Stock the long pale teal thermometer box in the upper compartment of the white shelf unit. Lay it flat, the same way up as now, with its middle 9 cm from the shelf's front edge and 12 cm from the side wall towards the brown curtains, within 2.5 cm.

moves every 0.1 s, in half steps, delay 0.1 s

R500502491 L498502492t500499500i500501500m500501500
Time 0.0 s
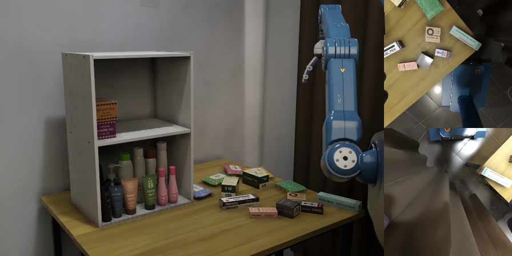C513 R704541613500600500402500519126t500425646i512574647m488574647e702514534 L623541632500600500598500482126t500575645i512426647m488426647e608513554

L500510496498496499500t500488500i500512500m500512500
L503530499495490502500
L504552502490484502500t500489500i500511500m500511500
L506568506486478501500t500492499i500511499m500511499
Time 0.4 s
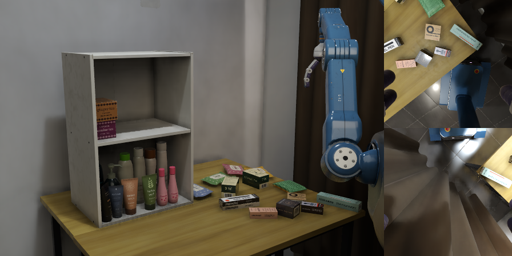C513 R704540613500600500402500519126t500425646i512574647m488574647e702514534 L623546633499600496599500488108t500563646i512438647m488438647e608514555

L507582508482474500500t500494500i500511500m500511500
R498502492 L506594510482470500500t500494500i500511500m500511500
L505602512480468499500t500494500i500512500m500512500
L506602510480468496500t500493500i500512500m500512500
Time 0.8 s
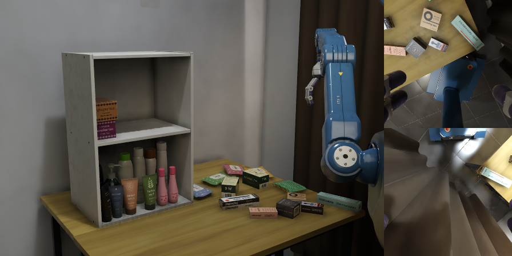C513 R704540613500600500402500519126t500425646i512574647m488574647e702514534 L625565636502598482600500510088t500556646i512450647m488450647e609519563

L506604510480466496500t500492500i500511500m500511500
L507604508480466494500t500492500i500505500m500505500
L507602508481466492500t500491500i500503500m500503500
L505602507481466492500t500491500
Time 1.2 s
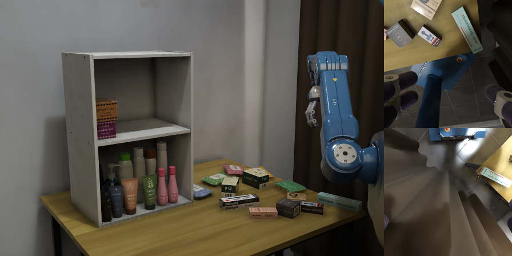C513 R704540613500600500402500519126t500425646i512574647m488574647e702514534 L627587639512594468594500534070t500547646i512460647m488460647e607528573

L506602506482466491500t500499500i500505500m500504500
L506598506484466492500t500488499i500513499m500513499
L504598505485466490500t500495500i500504500m500504500
L504600505486468488500t500484498i500508499m500508499
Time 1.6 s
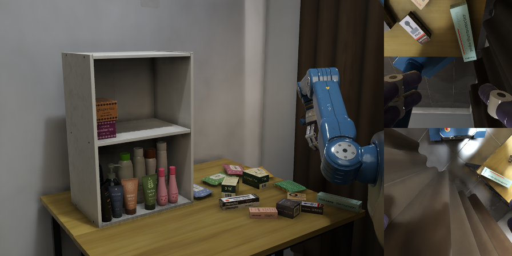C513 R704540613500600500402500519126t500425646i512574647m488574647e702514534 L629609641527588461583500556052t500537645i512468646m488468646e604539581

L504600505486468488500t500503500i500493500m500493500
L505598503488470489500
L504586502491474491500
L503572499493480492500
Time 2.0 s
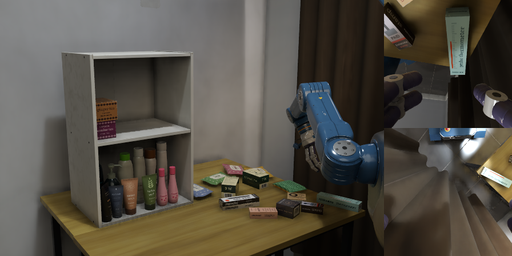C513 R703540613500600500402500519126t500425646i512574647m488574647e702514534 L631630644542581459569501572059t500539645i512462646m488462646e600551588

L500556496497486494500
L499540493499492497500
L501524494
hold
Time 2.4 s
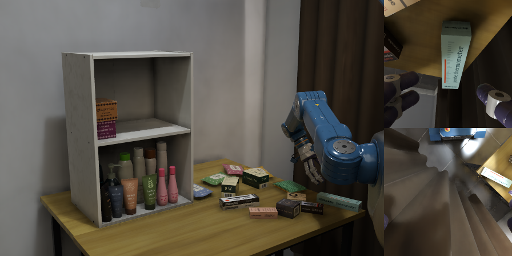C513 R703540613500600500402500519126t500425646i512574647m488574647e702514534 L631640644547579460564501577062t500540645i512461646m488461646e599557590

hold
hold
hold
hold
hold
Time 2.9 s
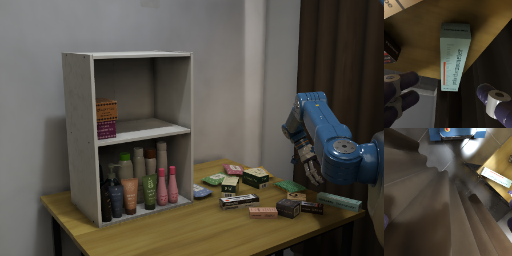C513 R703540613500600500402500519126t500425646i512574647m488574647e702514534 L631640644547579460564501577062t500540645i512461646m488461646e599557590

L498496492
hold
L498496492
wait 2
L508510489
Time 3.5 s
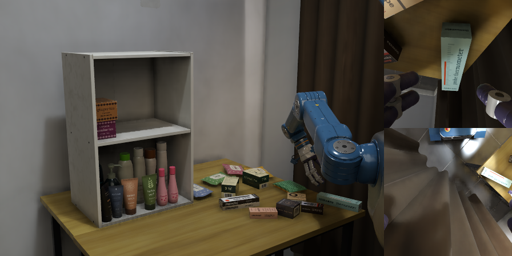C513 R703540613500600500402500519126t500425646i512574647m488574647e702514534 L631639644547579460564501577062t500540645i512461646m488461646e599556590

L517524484501498498500
L525538479
L527546478501500498500
L527548478
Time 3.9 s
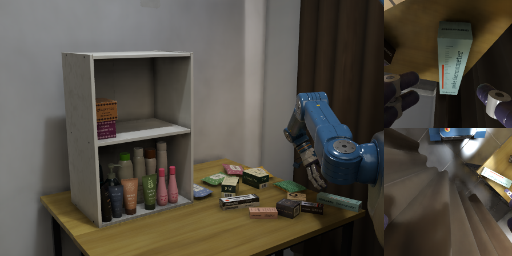C513 R703540613500600500402500519126t500425646i512574647m488574647e702514534 L635646642547579461564500577062t500540645i512461646m488461646e602558591

L525546479
L520538484
L513532484
L509520487
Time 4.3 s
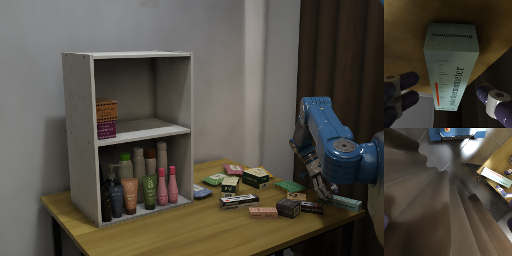C513 R704540613500600500402500519126t500425646i512574647m488574647e702514534 L640655639547579460564500577062t500540645i512461646m488461646e605562592

L506512489
hold
hold
hold
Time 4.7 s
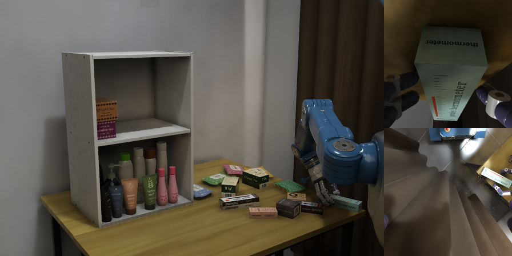C513 R703540613500600500402500519126t500425646i512574647m488574647e702514534 L641658638547579461564500577062t500540645i512461646m488461646e606563592

L498498495t500495500i500505500m500505500
hold
Lt500495500
Lt500495500i500505500m500505500
Lt500495500i500505500m500505500
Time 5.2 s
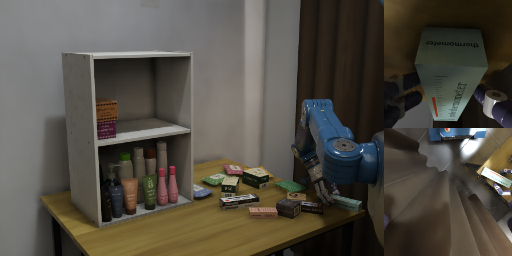C513 R703540613500600500402500519126t500425646i512574647m488574647e702514534 L641658638547579461564500577053t500535645i512466646m488465646e606563592

Lt500495500
Lt500495500i500505500m500505500
Lt500495500i500505500m500505500
Lt500495500
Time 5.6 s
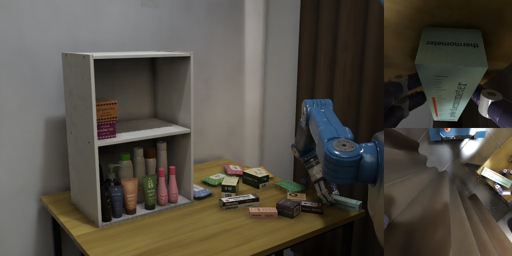C513 R703540613500600500402500519126t500425646i512574647m488574647e702514534 L641658638547579461564500577042t500530646i512471646m488470646e606563592

Lt500495500i500504500m500504500
Lt500499500i500504500m500504500
Lt500499500i500501500m500501500
Lt500495498i500503499m500502499
Lt500491498i500504499m500504499
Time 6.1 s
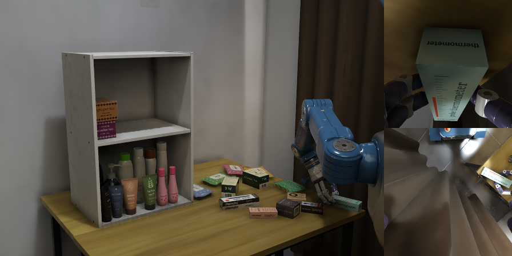C513 R703540613500600500402500519126t500425646i512574647m488574647e702514534 L641658638547579461564500577036t500527646i512474647m488474647e606563592

Lt500490497i500506498m500506498
hold
L498492495i500507499m500507499
L498484495
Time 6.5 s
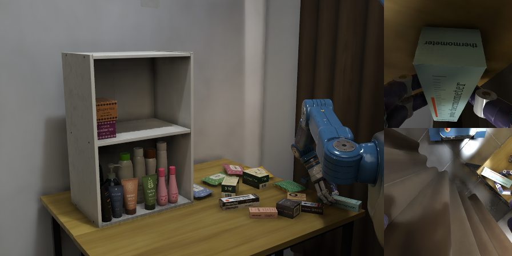C513 R703540613500600500402500519126t500425646i512574647m488574647e702514534 L641658638547579461564500577034t500525645i512474646m488474646e606563592

L498468495i500507499
L498448495
L500426496
L500408496
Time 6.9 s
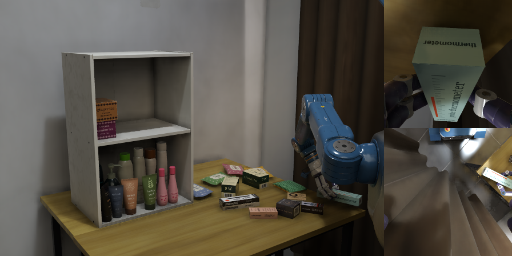C513 R703540613500600500402500519126t500425646i512574647m488574647e702514534 L641648638548579461564500577034t500525645i512474647m488474647e605555590

L498408495
L498424495
L498450495
L500476496
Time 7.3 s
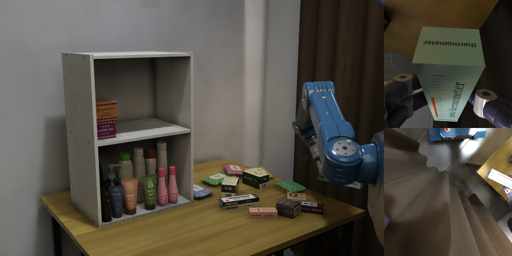C513 R703540612500600500402500519126t500425646i512574647m488574647e702514534 L641633638547579461564499577034t500525645i512474647m488474647e604546586

hold
hold
hold
hold
L484492492500504500500
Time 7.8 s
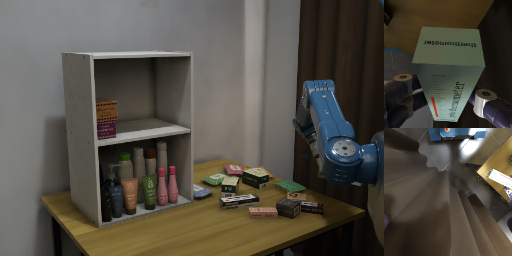C513 R703540613500600500402500519126t500425646i512574647m488574647e702514534 L641632638547579461564500577034t500525645i512474647m488474647e604546586

L466484487500512500500
L449476482500518500500
L433470478502524501500
L417464474502530501500
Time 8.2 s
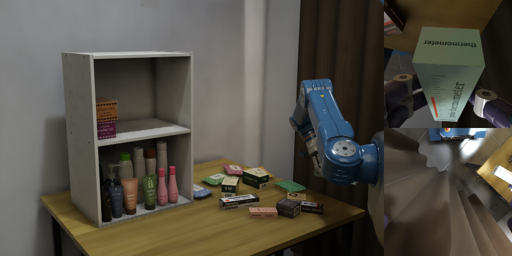C513 R704540613500600500402500519126t500425646i512574647m488574647e702514534 L633629636543579456571500570034t500525645i512474647m488474647e599544585

L407458471502536501500
L400454471501540503500
L393452470500540504500
L390452469498542504500
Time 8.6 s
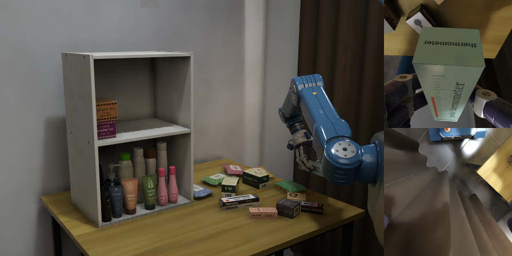C513 R703540613500600500402500519126t500425646i512574647m488574647e702514534 L613620631530580447587499549034t500525645i512474647m488474647e590541582

L393454468499542502500
L394452469501542503500
L394452469501542503500
L392450469501542503500
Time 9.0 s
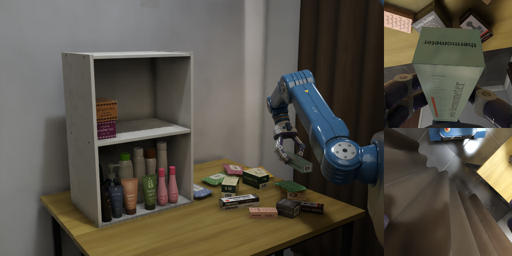C513 R703540613500600500402500519126t500425646i512574647m488574647e702514534 L590611626513580442598499521034t500525645i512474647m488474647e582537578

L390452469501542503500
L390452469501542503500
L390452469502542501500
L390452469502542501500
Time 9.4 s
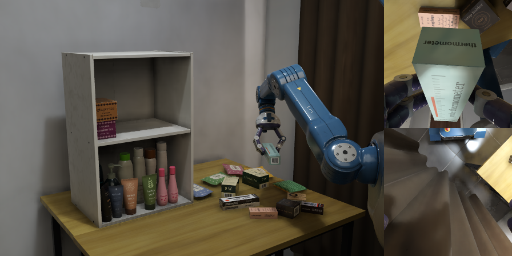C513 R703540613500600500402500519126t500425646i512574647m488574647e702514534 L567601621495581442600499490034t500525645i512474647m488474647e572534571

L393454468502540501500
L392454469503540499500
L391452471501540498500
L391454471501542498500
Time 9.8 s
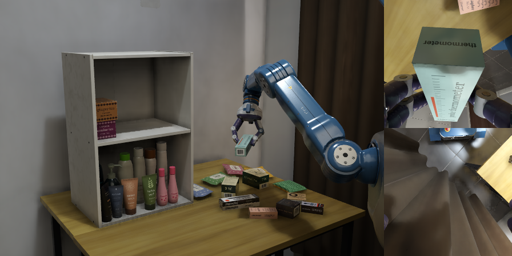C513 R704540613500600500402500519126t500425646i512574647m488574647e702514534 L543592617480583447592498462034t500525645i512474647m488474647e561531562

L391456471502542496500
L389456475500542496500
L390458477500544496500
L390460482499548497500
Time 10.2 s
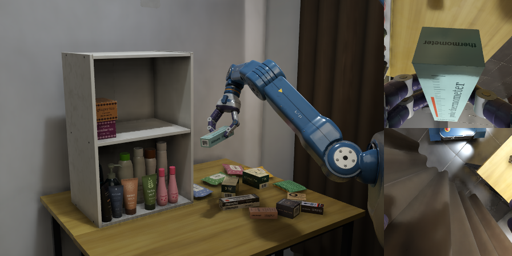C513 R703540613500600500402500519126t500425646i512574647m488574647e702514534 L520583614469584456576495436034t500525645i512474647m488474647e552533554

L388460485499552497500
L389462491498556499500
L396466499498560499500
L408472507499562502500
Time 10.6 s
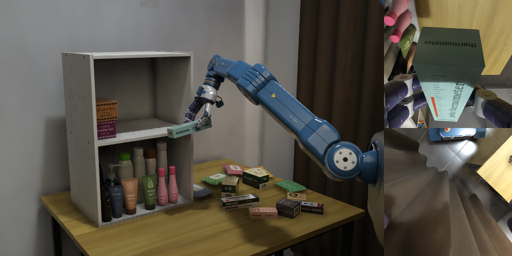C513 R703540613500600500402500519126t500425646i512574647m488574647e702514534 L496576614457585471546493411034t500525645i512474647m488474647e546536550

L420480514500560504500
L431484522503562506500
L440490527505562507500
L449494527505558507500
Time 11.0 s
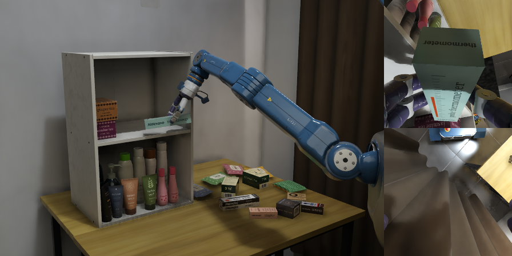C513 R703540613500600500402500519126t500425646i512574647m488574647e702514534 L480572620448585493503494400034t500525645i512474647m488474647e542538548

L455500528505554507500
L464504529508550506500
L472508528508546506500
L478510524507542504500
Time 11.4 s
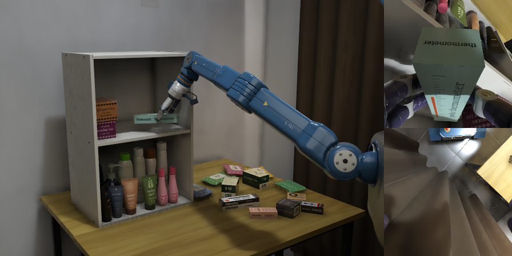C513 R703540613500600500402500519126t500425646i512574647m488574647e702514534 L470573629446583517466497406034t500525645i512474647m488474647e539542546

L482514520507536504500
L487520516507530504500
L492524511505526503500
L494526506504520500500
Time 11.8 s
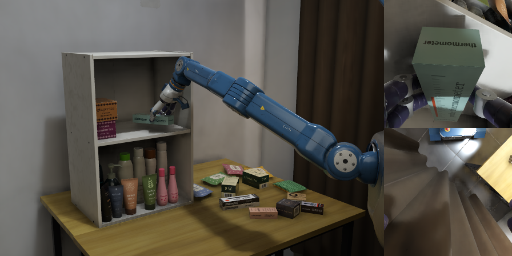C513 R703540613500600500402500519126t500425646i512574647m488574647e702514534 L466577636451580533443500418034t500525645i512474647m488474647e536545545

L498526499504512500500
L501520494502506501500
L506514489
L507508488
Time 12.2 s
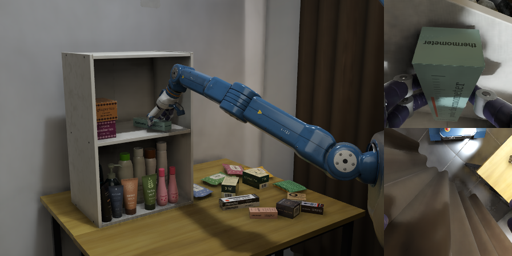C513 R703540613500600500402500519126t500425646i512574647m488574647e702514534 L465581639454580539437501423034t500525645i512474647m488474647e535548545

L507502488502500501500t500493499i500508498m500507498
L505500487
hold
Lt500494499i500505499m500505499
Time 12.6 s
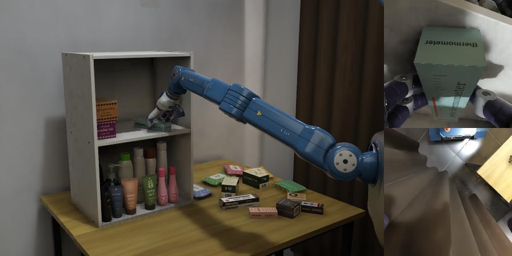C513 R703540613500600500402500519126t500425646i512574647m488574647e702514534 L465582639454579539436501423034t500526646i512475647m488475646e534548544

Lt500498500i500502500m500502500
Lt500501500i500499500m500499500
Lt500503499i500496500m500496500
Lt500505499i500495500m500495500
Lt500514499i500486500m500486500
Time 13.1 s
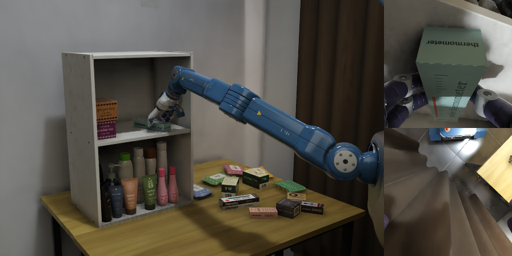C513 R703540613500600500402500519126t500425646i512574647m488574647e702514534 L465582639453579539436501423039t500528646i512472647m488472647e534548544

Lt500512500i500489500m500489500
Lt500508500i500492500m500492500
hold
hold
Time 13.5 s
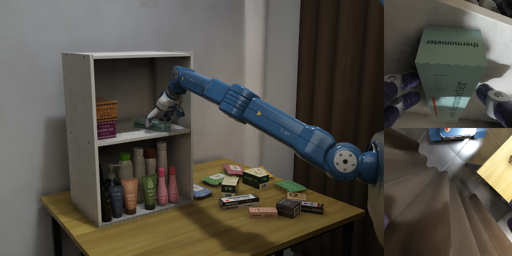C513 R703540613500600500402500519126t500425646i512574647m488574647e702514534 L465582639453579539436501423061t500540645i512461647m488461647e534548544

L508498486
L512488482499496497500
L518478475500490496500
L525470470498482495500
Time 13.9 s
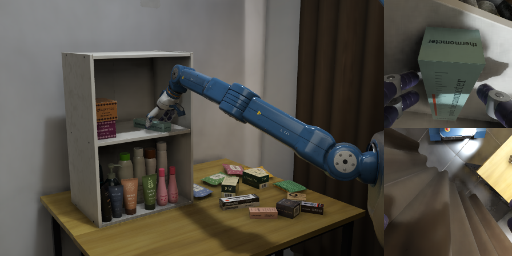C513 R703540613500600500402500519126t500425646i512574647m488574647e702514534 L466580638453580538439502421061t500540645i512461647m488461647e534547544

L530466466498476492500
L534464462494472490500
L540466455490468488500
L542476450486466488500
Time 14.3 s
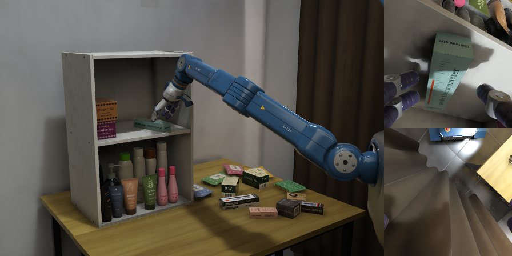C513 R703540613500600500402500519126t500425646i512574647m488574647e702514534 L472572632453584525456502410062t500540645i512461647m488461647e538541544

L543488446482468488500
L544502439474472489500
L545516436472476489500
L545530433467480489500
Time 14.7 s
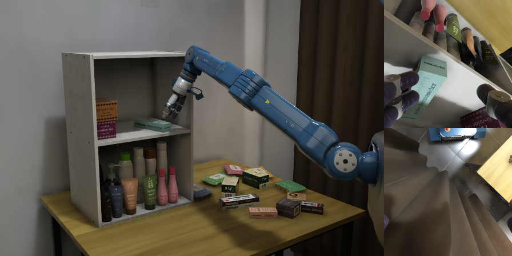C513 R704540613500600500402500519126t500425646i512574647m488574647e702514534 L481572621456590501475489404062t500540645i512461647m488461647e541538546

L540540433464484490500
L539550435462490491500
L536554437463494494500
L531554442464496495500
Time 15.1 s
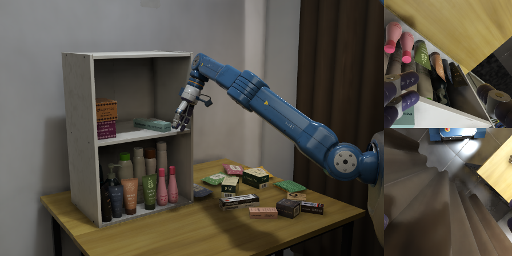C513 R704540613500600500402500519126t500425646i512574647m488574647e702514534 L489581609460588475481466408062t500540645i512461647m488461647e539540544

L525548448469496495500
L521540457475498496500
L514532465479500498500
L510518473
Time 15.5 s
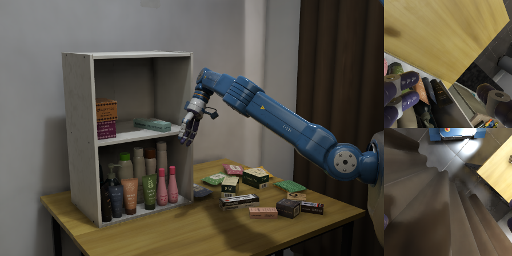C513 R703540613500600500402500519126t500425646i512574647m488574647e702514534 L494590602462583459481449416062t500540645i512461647m488461647e537544544

hold
hold
hold
hold
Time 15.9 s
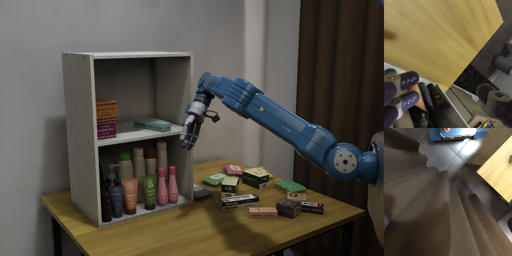C513 R704540613500600500402500519126t500425646i512574647m488574647e702514534 L494590601462582457481448417062t500540645i512461647m488461647e536544544

hold
hold
hold
hold
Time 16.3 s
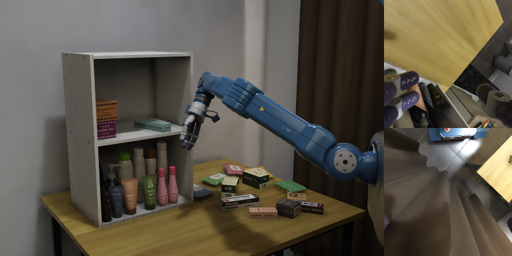C513 R703540613500600500402500519126t500425646i512574647m488574647e702514534 L494591602462582457481448417062t500540645i512461647m488461647e536544544

hold
hold
hold
hold
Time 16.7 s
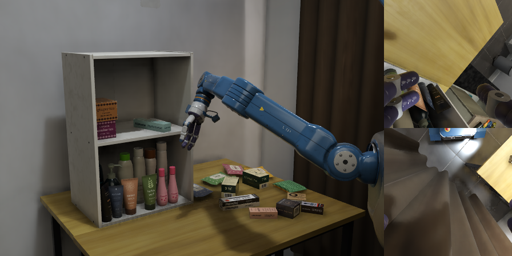C513 R703540613500600500402500519126t500425646i512574647m488574647e702514534 L494590602462582457481448417062t500540645i512461647m488461647e536544544

done
